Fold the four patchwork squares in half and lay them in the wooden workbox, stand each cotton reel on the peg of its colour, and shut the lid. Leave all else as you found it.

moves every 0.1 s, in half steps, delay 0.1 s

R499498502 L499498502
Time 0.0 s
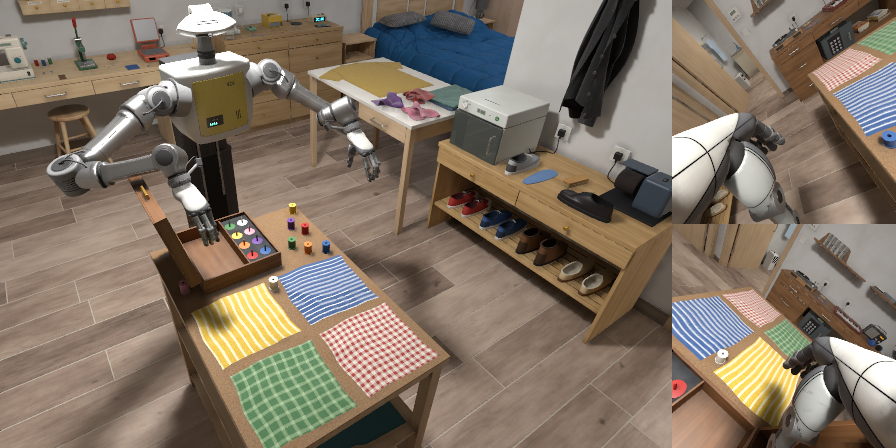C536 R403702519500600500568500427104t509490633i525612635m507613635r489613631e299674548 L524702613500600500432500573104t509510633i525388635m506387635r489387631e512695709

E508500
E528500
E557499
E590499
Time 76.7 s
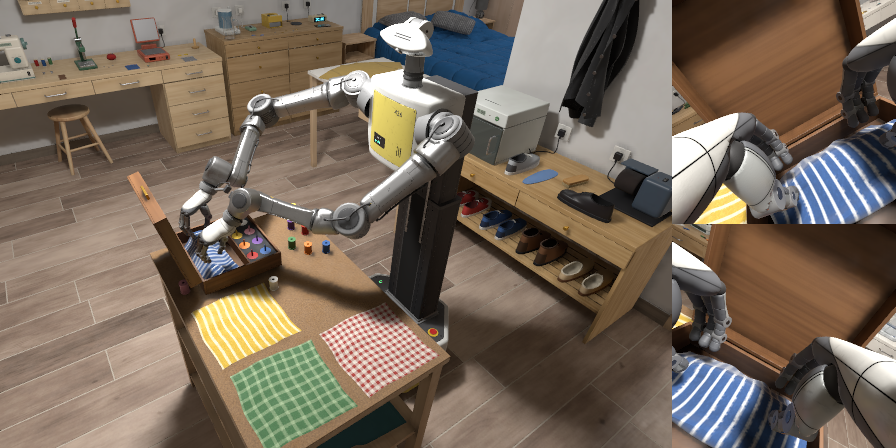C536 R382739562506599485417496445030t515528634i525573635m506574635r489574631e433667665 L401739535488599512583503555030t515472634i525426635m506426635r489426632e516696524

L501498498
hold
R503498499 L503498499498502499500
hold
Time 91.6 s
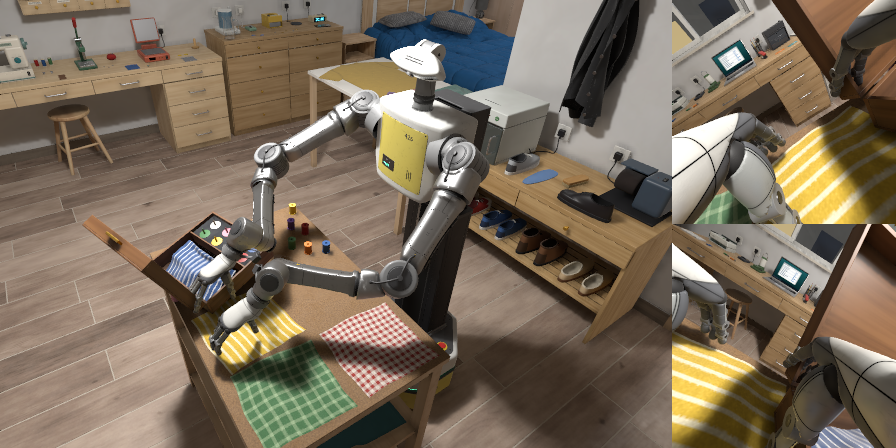C536 R412747488495599484417487445104t509493634i526614634m506611635r488610631e446686598 L432752459492599507583502555101t509508634i525390636m506390635r489390631e546708475

R509526511500500490500
R509526511500500490500i495500500r500491502
R511524512500502493500i494499500m504479500r500492502
R511524512500502493500r500493501
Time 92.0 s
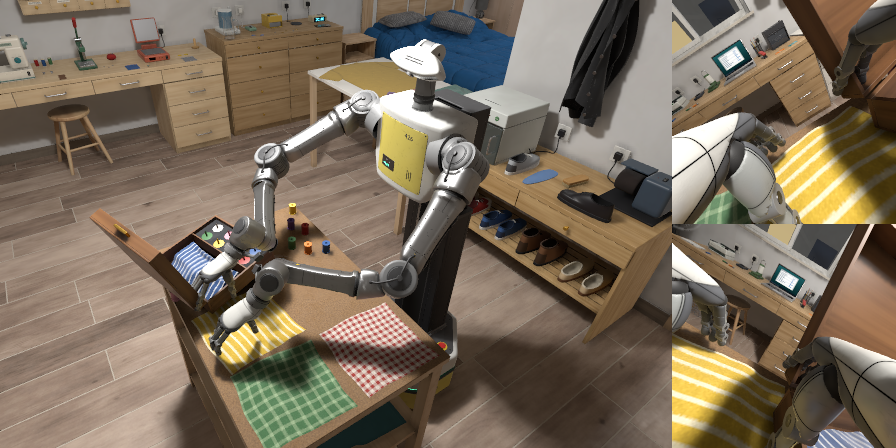C536 R413747489492598480418482446102t509493634i526613635m506609636r488608632e446688601 L432752459492599507583502555101t509508634i525390636m506390635r489390631e546708475

R509524511498500492500i494498500m504479500
R509524511500500490500r500494501
R510522510500500490500i494499500r500495501
R510522510501500491500
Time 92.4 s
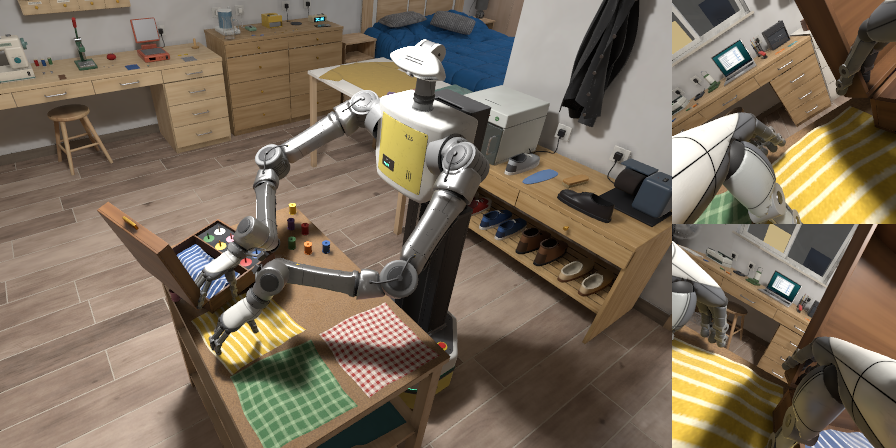C536 R413747490489596476418477447100t509493634i526610635m506609635r488607632e446691604 L432752459492599507583502555101t509508634i525390636m506390635r489390631e546708475

R509522508501500491500m504480500r500496501
R509522508500500493500
R508522510r500497500
R508520510500498490500i494500499m505480501r500497500
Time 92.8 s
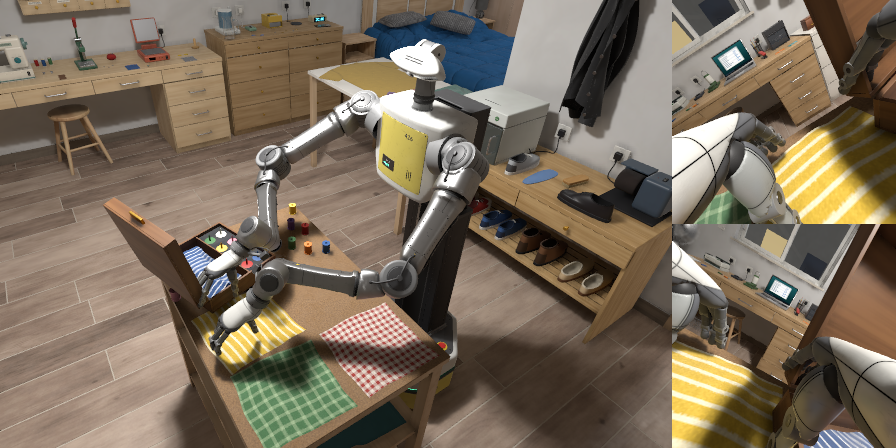C536 R414746491487596473419474448100t509493634i525610636m506609635r488607632e447692606 L432752459492599507583502555101t509508634i525390636m506390635r489390631e546708475

R508520510498500492500r500498500
R510518510500500493500m505480501
hold
R507516507501500491500i493501500r500498501
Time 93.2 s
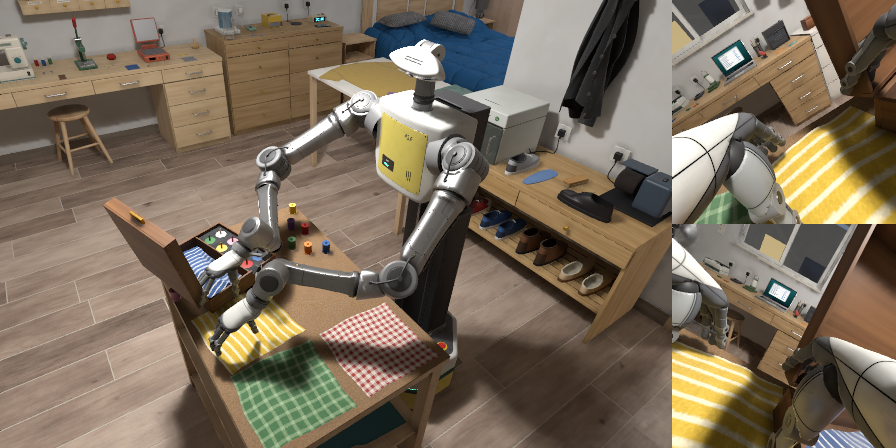C536 R415747491485595472419472448101t509493634i525609635m506611635r488609631e447694607 L432752459492599507583502555101t509508634i525390636m506390635r489390631e546708475

hold
Rm504478500
Ri495500500r500498500
Ri501500500
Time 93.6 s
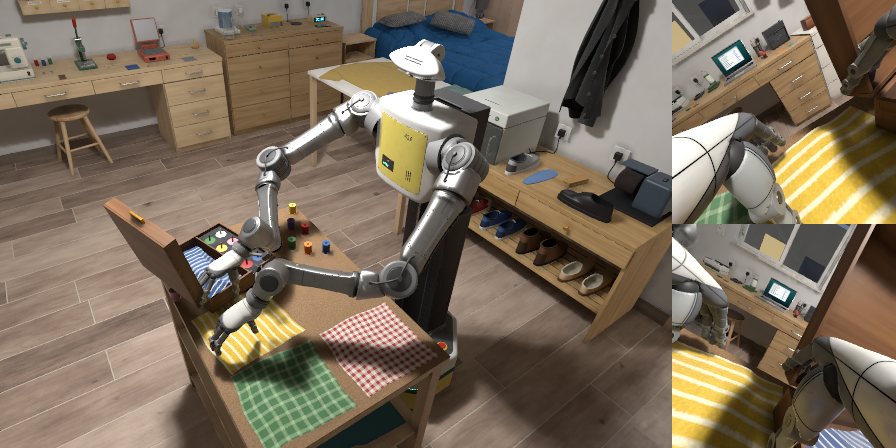C536 R415747491486595471419472448102t509493634i525610636m507611636r489609632e447694607 L432752459492599507583502555101t509508634i525390636m506390635r489390631e546708475

hold
Ri500501499
R508516506
Ri499503499
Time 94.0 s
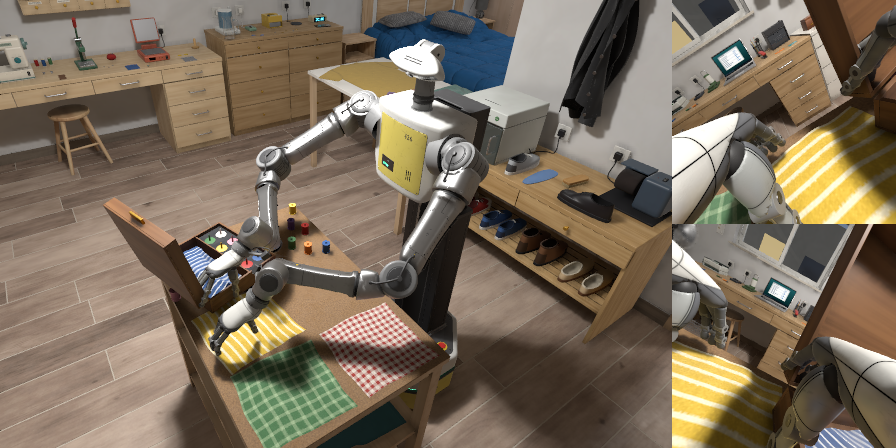C536 R414747492486595471419472449101t509493634i527608636m509611635r489609631e447694608 L432752459493599507583502555101t509508634i525390636m506390635r489390631e546708475

Ri500505498r500497501
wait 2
Ri500506498m501477500
hold
Ri500506498r500496501
Ri500506498
hold
R509514504i500506498
R511512505i500505498r500495501
R510510507
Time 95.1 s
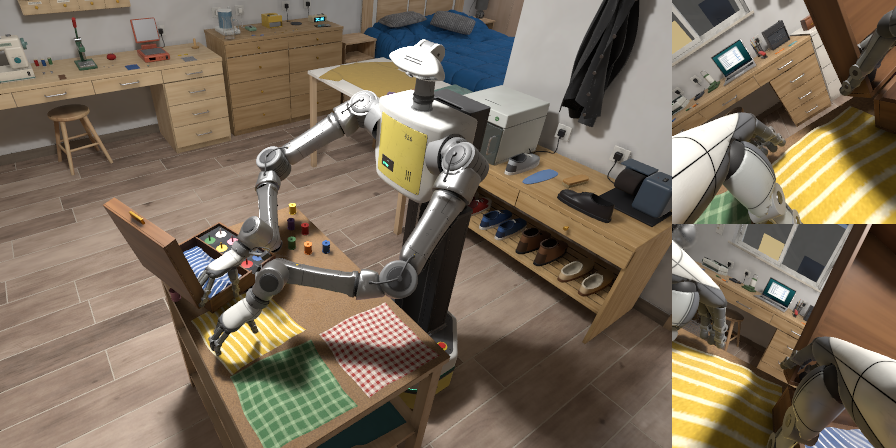C536 R414747492486595471419472449101t509493634i529610636m509611635r490610631e447694608 L432752459493599507583502555101t509508634i525390636m506390635r489390631e546708475

R512508508i500504499
R513504509i500505498
R512502511
R510500510m501478500
